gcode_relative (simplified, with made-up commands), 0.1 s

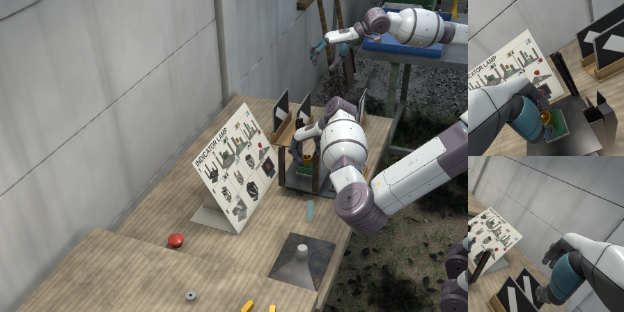R 693 -355 1097, 39 19 -90, 82 38 43, 53, tips 22 22 153, 33 94 155, 9 95 154. L 652 -29 872, -1 0 -100, -99 -11 1, 26, tips 22 -34 153, 34 -80 155, 9 -81 154. Base. Camera 170 1526 2029, 37 -73 -57, -91 -41 -6

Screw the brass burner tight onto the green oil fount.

T1 G91 G1 X0.0 Y0.0 Z0.0 A0.0 B0.0 C0.0 S52.9
T2 G91 G1 X0.5 Y0.0 Z-0.4 A-0.1 B0.0 C-9.7 S11.8
T2 M100 (index) -0.1 1.0 -0.2
